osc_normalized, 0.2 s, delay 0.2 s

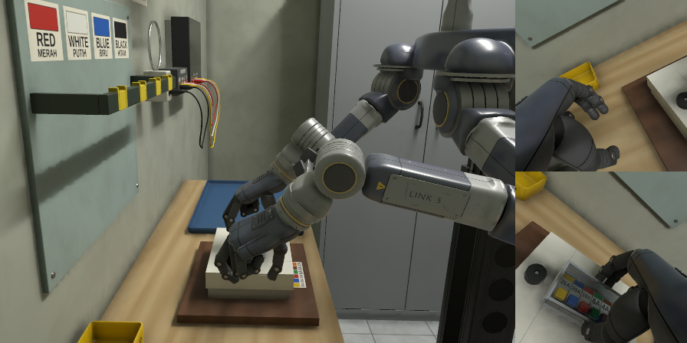R 468 131 115, 5 0 -100, 100 -2 5, 53, tips 15 12 124, 24 79 125, 6 80 125, -11 43 56, -22 42 51. L 463 349 141, 0 -26 -97, -100 2 0, 44, tips 15 -17 124, 23 -76 125, 6 -76 125, -10 -40 66, -21 -39 60. Base. Camera 468 980 483, -1 -96 -26, -100 1 2

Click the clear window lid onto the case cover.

[0.002, 0.001, -0.012, 0.000, 0.000, 0.000, 0.20, 0.000, 0.000, 0.000, 0.000, 0.000, 0.000, 0.000, 0.000, 0.000, 0.000, 0.000, 0.000, 0.000, 0.000, 0.000, 0.000, 0.000, 0.000, 0.000, 0.000, 0.000, 0.07, 0.000, 0.000, 0.000, 0.000, 0.000, 0.000, 0.000, 0.000, 0.000, 0.000, 0.000, 0.000, 0.000, 0.000, 0.000, 0.000, 0.000, 0.000]
